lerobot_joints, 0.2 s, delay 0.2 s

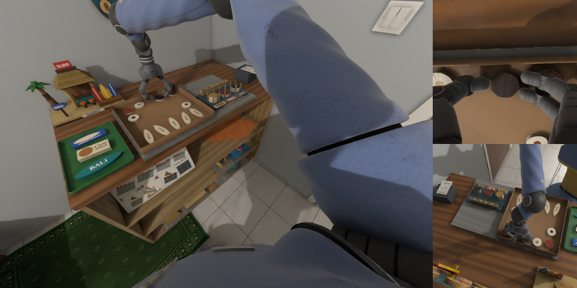R joints 114 -4 -123 61 -71 37 -139, 925 123 30, 1 0 -100, 39 -92 0, 49, tips 0 -36 159, 15 35 161, -15 35 160. Torso joints 461. Base. Camera 134 -20 455, 65 -15 -74, -23 -97 0
{"j1.pos": 114.4, "j2.pos": -3.9, "j3.pos": -122.9, "j4.pos": 61.1, "j5.pos": -70.8, "j6.pos": 36.9, "j7.pos": -138.6, "grip.pos": 32, "thumb_x.pos": 0.0, "thumb_y.pos": -36.3, "thumb_z.pos": 159.1, "index_x.pos": 15.2, "index_y.pos": 34.8, "index_z.pos": 160.6, "middle_x.pos": -15.2, "middle_y.pos": 34.7, "middle_z.pos": 160.3, "t1.pos": 461.1, "forward.pos": 0.0, "left.pos": 0.0, "turn_left.pos": 0.0}

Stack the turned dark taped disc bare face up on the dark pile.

{"j1.pos": 114.4, "j2.pos": -3.9, "j3.pos": -122.9, "j4.pos": 61.1, "j5.pos": -70.8, "j6.pos": 36.9, "j7.pos": -138.6, "grip.pos": 25, "thumb_x.pos": 0.0, "thumb_y.pos": -31.3, "thumb_z.pos": 159.2, "index_x.pos": 15.2, "index_y.pos": 29.8, "index_z.pos": 160.5, "middle_x.pos": -15.2, "middle_y.pos": 29.7, "middle_z.pos": 160.3, "t1.pos": 461.1, "forward.pos": -0.1, "left.pos": 0.1, "turn_left.pos": 0.0}
